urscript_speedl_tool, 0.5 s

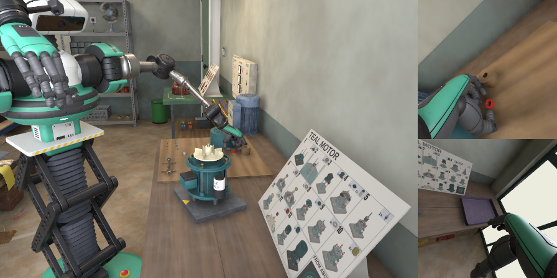R -313 115 550, 0 100 0, 80 0 -60, 96, tips 15 -12 123, 21 106 124, 4 106 125, -13 107 122, -28 104 102. L 122 524 1237, -1 100 -1, -99 -1 -14, 19, tips 17 -23 107, 17 -71 108, 6 -44 74, -10 -40 66, -22 -39 60. Base. Camera 539, 0 35 94, 100 0 0

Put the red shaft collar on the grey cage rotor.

speedl(in_tool([0.000, 0.000, 0.000, 0.00, 0.00, 0.00]), a=5) # right
rq_move(0) # right
set_thumb([0.000, 0.000, 0.000]) # right
set_index([0.000, 0.000, 0.000]) # right
set_middle([0.000, 0.000, 0.000]) # right
set_ring([0.000, 0.000, 0.000]) # right
set_little([0.000, 0.000, 0.000]) # right
speedl(in_tool([0.000, 0.001, 0.016, 0.00, 0.00, 0.00]), a=5) # left
rq_move(206) # left
set_thumb([0.002, -0.006, -0.001]) # left
set_index([0.001, 0.006, -0.001]) # left
set_middle([0.000, 0.000, 0.000]) # left
set_ring([0.000, 0.000, 0.000]) # left
set_little([0.000, 0.000, 0.000]) # left
set_base([0.000, 0.000, 0.000])
